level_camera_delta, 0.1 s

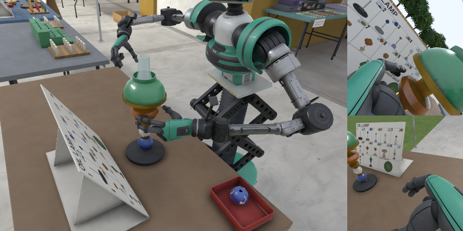R -186 417 1067, 50 72 -48, -69 0 -73, 75, tips 15 1 125, 24 92 126, 6 91 125, -10 40 66, -22 39 60. L -46 437 670, -74 1 67, 67 0 74, 96, tips 15 12 123, 24 -105 125, 6 -105 125, -10 -40 66, -21 -39 59. Base. Camera 618, 3 55 84, 100 -5 0

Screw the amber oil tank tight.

R500500500500500500501t500500500i500500500m500500500r500500500l500500500 L503498508501466502500t500501500i500500501m500500500r500500500l500500500
